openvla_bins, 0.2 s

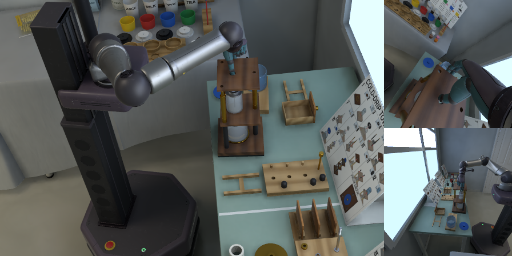R 138 -215 1811, 16 70 70, 5 -71 70, 63, tips 15 8 125, 24 86 125, 6 86 125, -10 43 56, -22 42 51. Base. Camera 1490, -10 -69 -72

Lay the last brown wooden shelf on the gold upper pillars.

129 132 132 128 128 128 127 128 128 128 128 128 128 128 128 128 128 128 128 128 128 128 128 128 128
